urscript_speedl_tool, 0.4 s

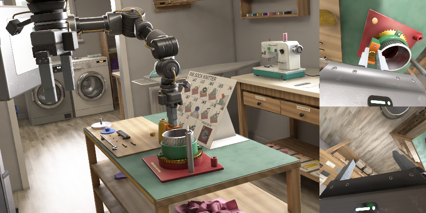R -214 130 821, 0 100 0, 8 0 100, 110. L 8 411 1529, 0 100 0, 41 0 -91, 22. Base. Camera 557, -2 22 98, 99 10 0

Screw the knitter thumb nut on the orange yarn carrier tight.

speedl(in_tool([0.000, 0.000, 0.000, 0.00, 0.00, 0.00]), a=5) # right
rq_move(0) # right
speedl(in_tool([-0.002, 0.011, 0.000, 0.00, 0.00, 1.69]), a=5) # left
rq_move(180) # left
set_base([0.000, 0.000, 0.000])
